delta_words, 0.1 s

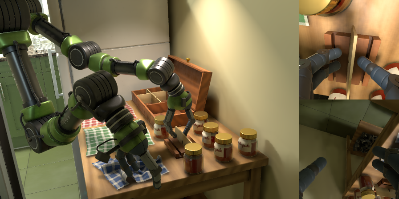R -42 403 611, 19 97 17, -67 0 75, 72, tips 0 -45 145, 12 44 147, -12 44 147. L 75 472 977, -6 98 -16, 96 11 27, 25, tips 0 22 146, 12 -20 147, -12 -21 147. Base. Camera 522, -2 33 94, 100 7 0

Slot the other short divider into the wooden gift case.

R down 1 close 1t500500500i500501500m500501500 L down 1 close 10t500494500i500506500m500505500 B500500500
